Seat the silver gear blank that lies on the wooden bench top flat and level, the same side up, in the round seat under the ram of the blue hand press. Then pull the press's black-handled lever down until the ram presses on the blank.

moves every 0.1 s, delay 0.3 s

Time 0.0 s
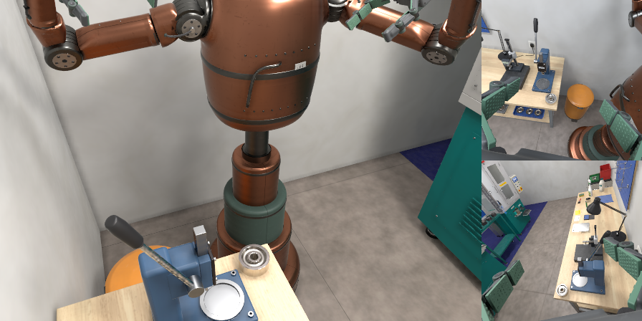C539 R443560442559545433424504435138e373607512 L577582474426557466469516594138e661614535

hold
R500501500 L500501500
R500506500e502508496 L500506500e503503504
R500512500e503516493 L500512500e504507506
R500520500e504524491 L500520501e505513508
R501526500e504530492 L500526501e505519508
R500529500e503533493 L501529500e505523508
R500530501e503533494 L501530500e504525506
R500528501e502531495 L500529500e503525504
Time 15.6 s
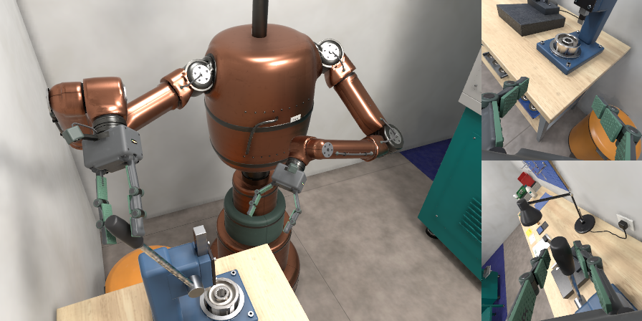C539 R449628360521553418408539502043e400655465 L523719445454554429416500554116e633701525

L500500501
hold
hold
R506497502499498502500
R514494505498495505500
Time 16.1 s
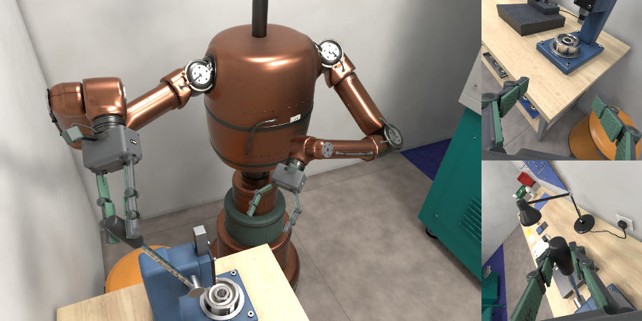C539 R449629360521553418408539502030e400655466 L523719445454554429416500554116e633701525

R525490509496491510500
R534487512494486514500
R541487515493483516500e508494492
R543488516493482517500
R544491516492482517500
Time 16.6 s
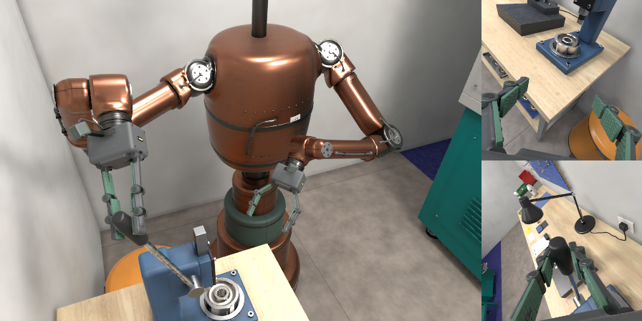C539 R453627362521553418406534498030e401653465 L523719445454554429416500554116e632701525

R544493517492482517500
R545496517492482517500
R545498516492482517500
R546501516492482517500
R546503516491482517500
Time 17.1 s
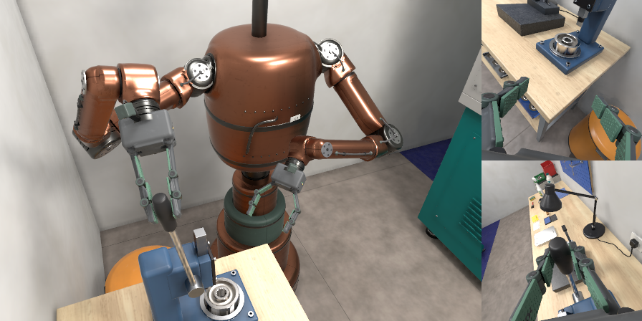C539 R470623368526550418404507473030e404649462 L522719445454554429416500554116e632701525

R546506517491482517500
R545508517491482517500e509504493
R545511518491482517500e511505492
R545514518491483516500
R546518518491483516500
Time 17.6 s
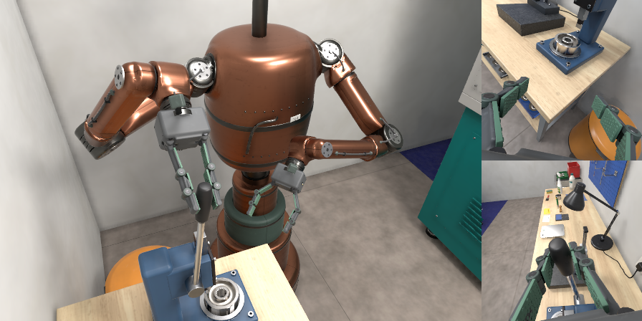C539 R486623374532548418412483456030e406648459 L523719445454554429416500554116e632701525

R546521518491482516500 L501499500
R546525518491482517500
R545528518491482517500
R544532517491483516500
R543536517490483516500
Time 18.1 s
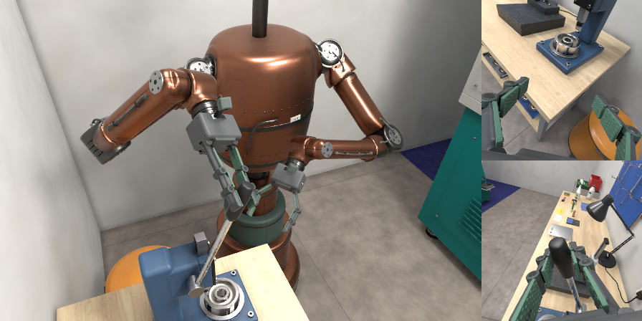C539 R504629380538544419430457443030e411650456 L523719445454554429416500554116e632701525

R542541517490483515500
R540545516489483515500
R537549515489484515500
R534552514489484515500
R530556513489484515500
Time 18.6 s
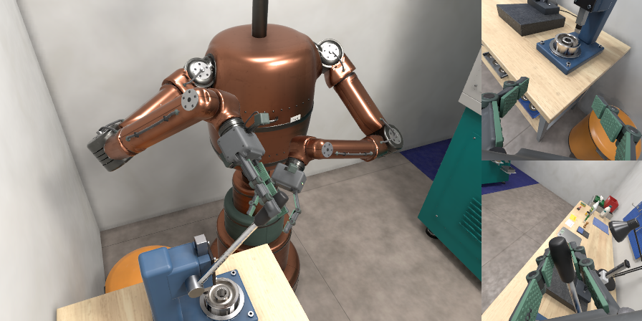C539 R521643386546541421455434439030e414654454 L523719445454554429416500554116e633701525

R526558512489484515500
R522559511489485515500
R517559509489486514500
R512555507489487513500
R507551506490489512500
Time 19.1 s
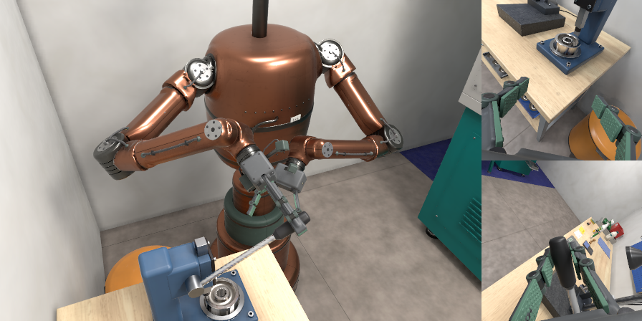C539 R534663391554538425483417446030e416663455 L523719445454554429416500554116e633701525

R503544505491490510500
R501538504491492509500
R499532503492493507500
R497526503493495505500
R496522503496496504500
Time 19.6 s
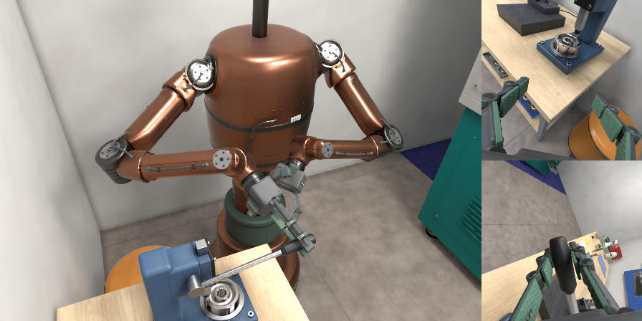C539 R540683393560537429507410458030e415669457 L523719445454554429416500554116e633701525

hold
R496522504
R496522504501499504500
hold
hold
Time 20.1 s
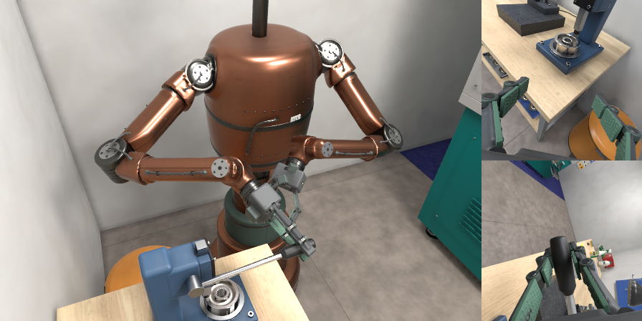C539 R540686392563533430511407466030e413671459 L523719446454554429416500555116e633701525

R496504504506504500500
R494487503511508496500
R492468502515512491500
R488450500516514488500
R484442498516514486500
R480442496515514486500
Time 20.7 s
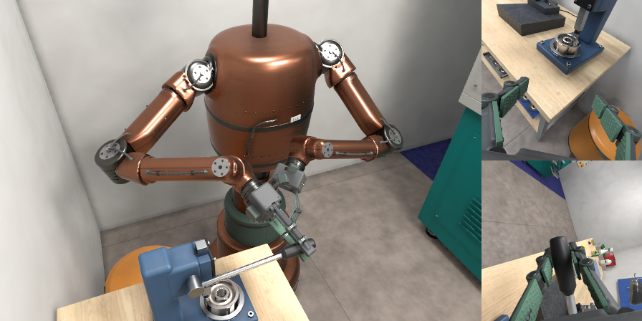C539 R540685393562535429510408463030e414671459 L523719445454554429416500554116e633701525

R476443494515515486500
R473444492515515486500
R469446490514516486500
R465448489513516485500
R462451487513516485500
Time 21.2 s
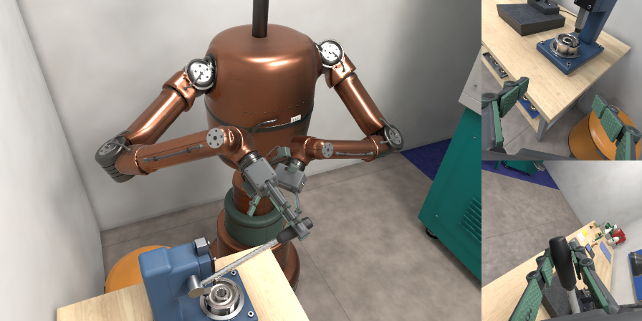C539 R535664391555539426484418445030e416665455 L523719445454554429416500555116e633701525

R459454486512517484500
R457458485511517484500
R456462484511518484500
R455466483511518484500
R454470483510518484500
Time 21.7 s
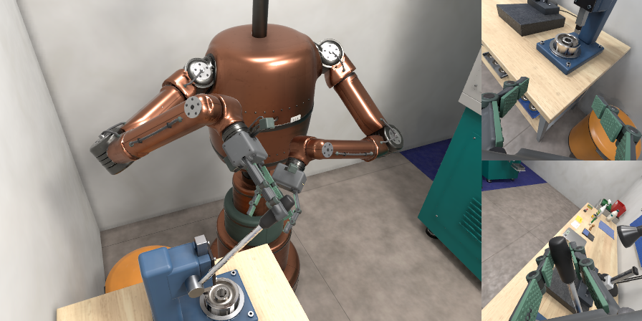C539 R521643387548544424457436436030e415656454 L523719445454554429416500555116e633701525

R454474483510518483500
R454478483510518483500
R454481483510519483500
R454484483510519483500
R454488484510518483500
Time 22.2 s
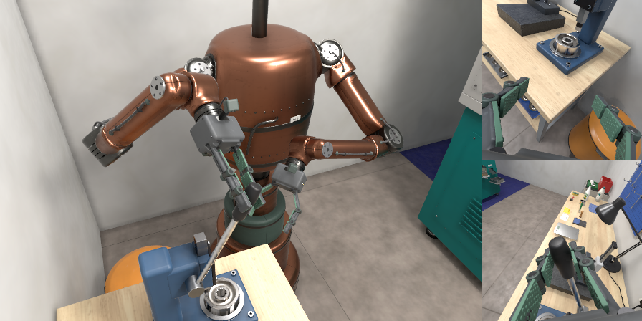C539 R504629380542547422432458439030e411651456 L523719445454554429416500554116e633701525

R454491484510518482500
R454493484509518482500
R455496484509519483500
R456499485509519483500
R456501485509519483500
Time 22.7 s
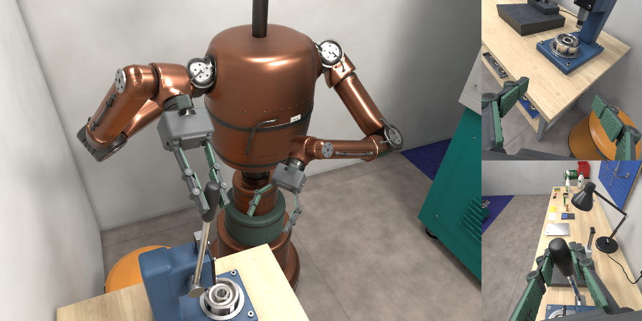C539 R486623374536549420414484452030e407649459 L523719445454554429416500555116e633701525

R456504486508519482500e493506507
R456506486508519482500e493506507
R458508487508518483500e495509506
R460509487508517485500
R465510489507516487500
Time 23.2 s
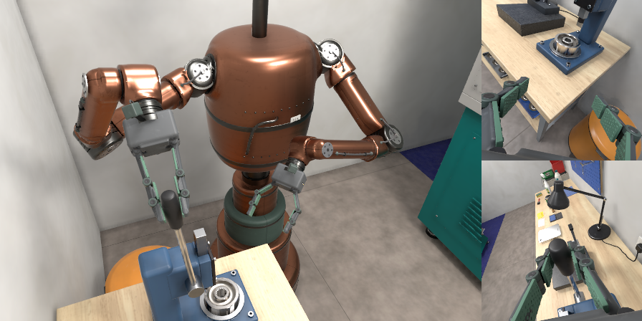C539 R469623367530551419405511472030e403651462 L523719445454554429416500555116e633701525

R470510490506514489500
R479507494504511492500
hold
hold
hold
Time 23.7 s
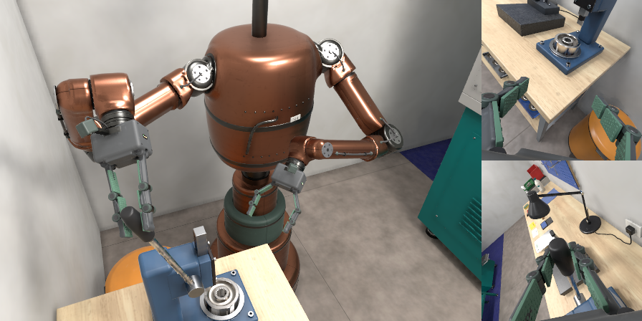C539 R453627361525553419406534494030e401655465 L523719445454554429416500555116e633701525

hold
R499499502501502500540
hold
R500498502
hold
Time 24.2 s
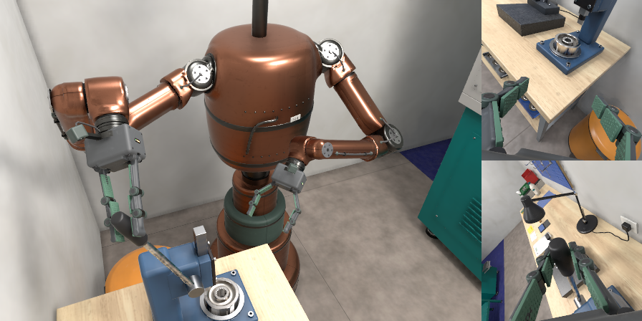C539 R451628360523553418407537497030e401655465 L523719445454554429416500554116e633701525

hold
hold
hold
hold
R499498503
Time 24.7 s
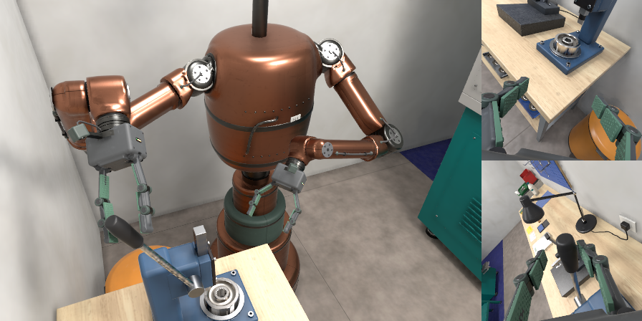C539 R451628361522553418407537498064e401654465 L523719445454554429416500554116e633701525

R496490515
R492481529
R488472542
R487468548
R487469548e484486515
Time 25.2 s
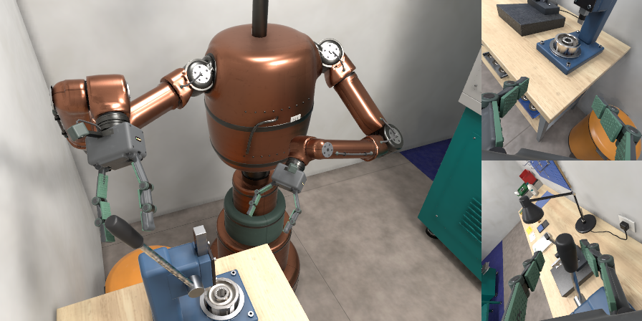C539 R451627362522553418407537499070e401654465 L523719445454554429416500554116e633701525

R489472543
R493481530
hold
hold
hold
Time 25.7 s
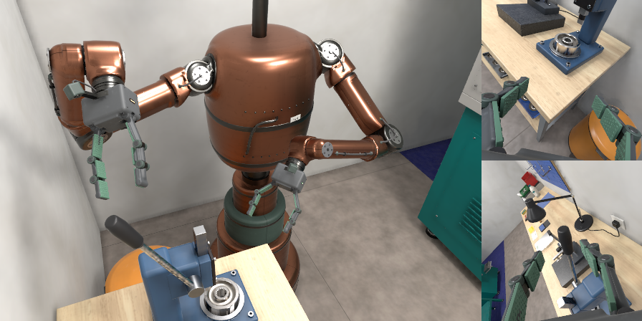C539 R446616379522553418407537499070e394649472 L523719445454554429416500554116e633701525

hold
hold
hold
hold
hold
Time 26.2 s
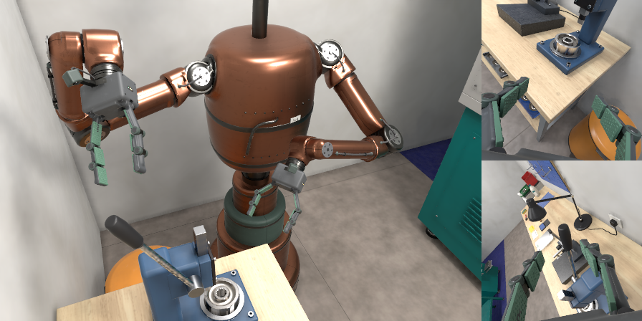C539 R445613383522553418407537499070e393647473 L523719445454554429416500554116e633701525

hold
hold
hold
hold
hold
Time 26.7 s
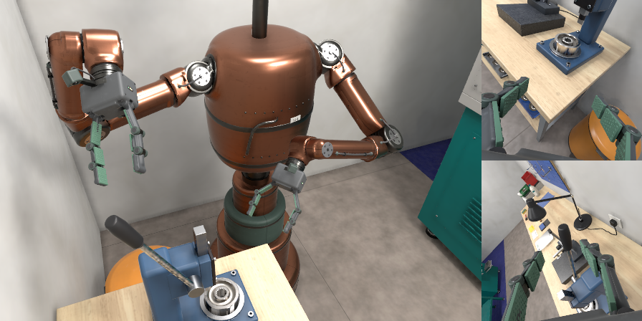C539 R445613383522553418407537499070e393647473 L523719445454554429416500554116e633701525

hold
hold
hold
hold
hold
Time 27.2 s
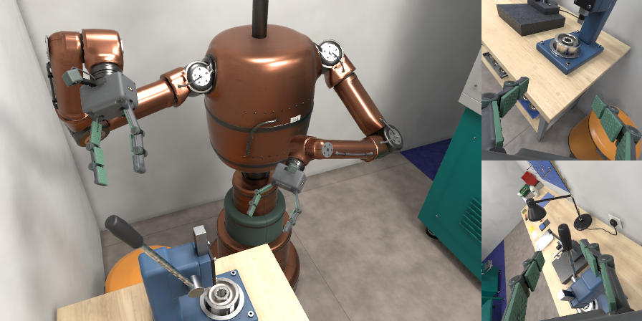C539 R445613383522553418407537499070e393647473 L523719445454554429416500554116e633701525

done
